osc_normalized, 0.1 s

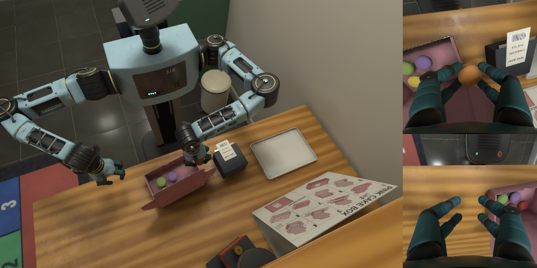R 340 -289 941, 0 13 -99, 0 99 13, 29, tips 18 -23 131, 19 23 132, -19 23 131, -19 -23 132. L 387 43 920, 2 18 -98, 14 97 18, 25, tips 19 21 130, 19 -20 131, -19 -22 130, -19 22 131. Base. Camera 701 -85 1795, -42 18 -89, 37 93 2

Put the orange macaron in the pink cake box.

[0.000, 0.000, 0.000, 0.000, 0.000, 0.000, 0.48, 0.000, 0.000, 0.000, 0.000, 0.000, 0.000, 0.000, 0.000, 0.000, 0.000, 0.000, 0.000, -0.024, -0.105, -0.052, -0.002, 0.005, 0.110, 0.81, 0.000, 0.000, 0.000, 0.000, 0.000, 0.000, 0.000, 0.000, 0.000, 0.000, 0.000, 0.000, 0.000, 0.000, 0.000]
